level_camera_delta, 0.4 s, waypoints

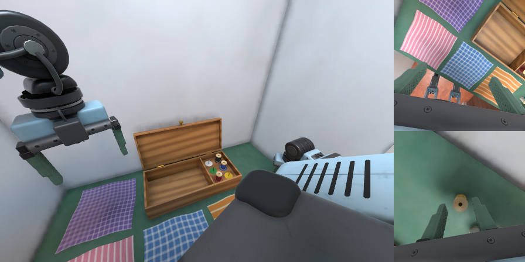R 427 541 443, 11 97 21, 91 -1 -41, 44. L -223 211 202, 0 100 0, 74 0 67, 110. Base. Head -42 33. Camera 616, 0 55 84, 100 0 0

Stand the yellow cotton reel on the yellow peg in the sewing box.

R500550501500500500500
